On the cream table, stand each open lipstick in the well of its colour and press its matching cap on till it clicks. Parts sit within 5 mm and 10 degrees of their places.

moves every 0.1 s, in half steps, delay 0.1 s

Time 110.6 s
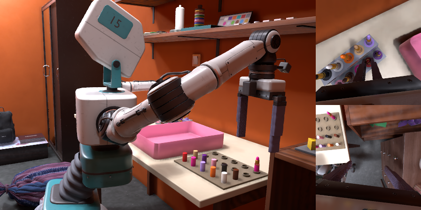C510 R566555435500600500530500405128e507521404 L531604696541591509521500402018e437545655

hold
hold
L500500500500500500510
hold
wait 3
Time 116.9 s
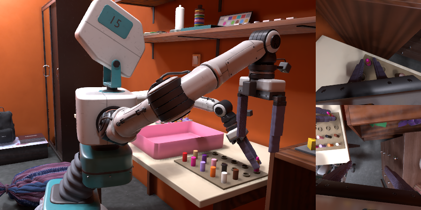C510 R566555435500600500530500405128e507521404 L601605516551582474454500411035e509543581

hold
hold
hold
L500496500
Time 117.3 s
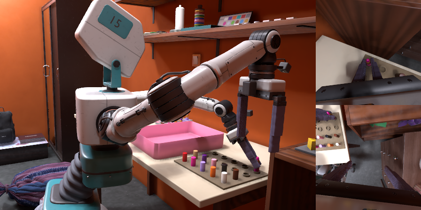C510 R566555435500600500530500405128e507521404 L601605516551582474454500411018e509543581

L499474502500496500500
L496452507500490500500
L486438534500484500500e487446527
L475436562500480500500e479434555
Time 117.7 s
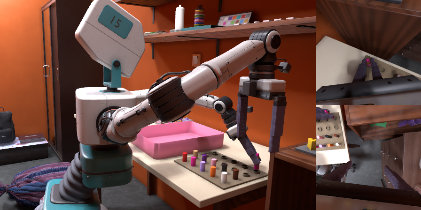C510 R566555435500600500530500405128e507521404 L601599517552582476457500410018e508540581

L467448582500480500500e474440572
L462464591500480500500e472452576
L462474595499478502500e465458577
L460480599499478502500e460462574
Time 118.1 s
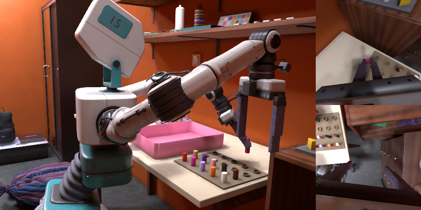C510 R566555435500600500530500405128e507521404 L594588533556581484471500404018e503527596

L459486600501478503500
L460490599501478503500
L460492599502478501500
L460492599502478501500e451482560
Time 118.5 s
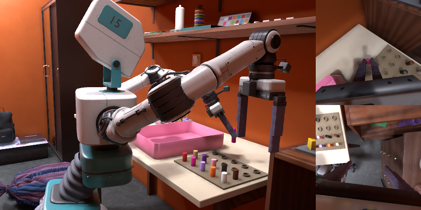C510 R566555435500600500530500405128e507521404 L586584555557582493488500401018e493520612

L460494599499478502500e450482555
L460496599499478502500e448488554
L460496599502480501500e447494551
L460496599502480501500e446498548
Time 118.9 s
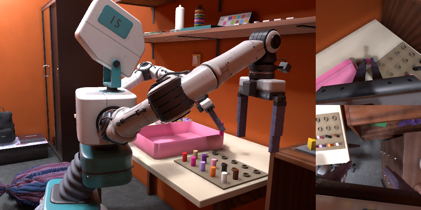C510 R566555435500600500530500405128e507521404 L577583577558582502505499400018e482517625

L460496599502478501500e447500546
L460494599500478500500e446504544
L458496598499478502500e444506540
L460496599500478500500e445510538
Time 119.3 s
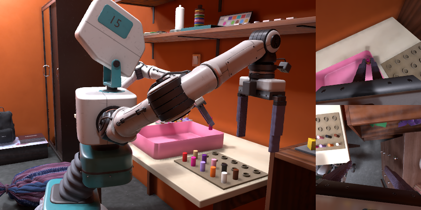C510 R566555435500600500530500405128e507521404 L568582599557582512520500402018e470517635

L459496600502478501500e447512535
L460496599502478501500e447514530
L460496599502478501500e448518528
L460496599500478500500e450518525
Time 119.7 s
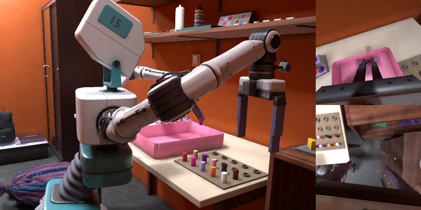C510 R566555435500600500530500405128e507521404 L559581620554582521536500407018e457520644

L458496598500478500500e449518522
L458496598502478501500e453520520
L460496599502478501500e456520517
L460494599500478500500e461530517
